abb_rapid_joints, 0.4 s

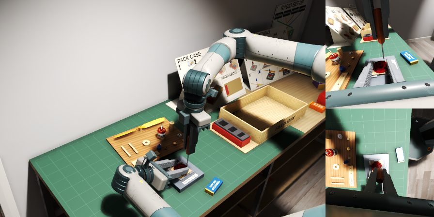R joints 83 34 -91 115 -97 88 -146, 523 -122 138, -1 0 -100, -75 67 1, 17. L joints 40 4 -37 62 -86 92 -87, 547 -112 48, -47 -80 -37, -86 51 0, 45. Torso joints 749. Base. Camera 392 681 835, 23 -80 -56, -95 -31 5
T_ROB_R: MoveAbsJ [82.7,33.6,-91.2,115.4,-97.4,88.1,-146.2], vmax, fine, tool0;
T_ROB_R: g_MoveTo 17.2;
T_ROB_L: MoveAbsJ [39.9,4.0,-36.6,62.3,-86.4,92.4,-86.6], vmax, fine, tool0;
T_ROB_L: g_MoveTo 44.6;
Set_torso [748.6];
Set_base [0.0,0.0,0.0];

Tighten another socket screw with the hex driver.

T_ROB_R: MoveAbsJ [81.7,33.6,-91.7,115.1,-98.7,87.4,-146.3], vmax, fine, tool0;
T_ROB_R: g_MoveTo 0.0;
T_ROB_L: MoveAbsJ [39.8,4.0,-36.6,62.3,-86.5,92.3,-86.6], vmax, fine, tool0;
